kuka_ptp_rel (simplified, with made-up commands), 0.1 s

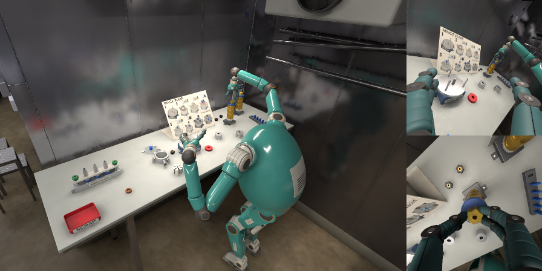R joints 120 84 -81 73 105 -105 149, 536 -420 209, 1 0 -100, -66 -75 -1, 19, tips 0 -19 145, 12 16 146, -12 18 147. L joints 20 41 46 142 -76 68 -79, 375 235 238, 60 -80 -7, -71 -57 41, 126, tips 0 75 145, 12 -74 147, -12 -74 147. Torso joints 423. Base. Camera -387 1095 960, 53 -66 -53, -77 -64 4

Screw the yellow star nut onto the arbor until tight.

R: PTP_REL {A1 -0.16, A2 0.12, A3 0.19, A4 -0.05, A5 0.15, A6 0.10, A7 5.96}
R: GRIP(4.8)
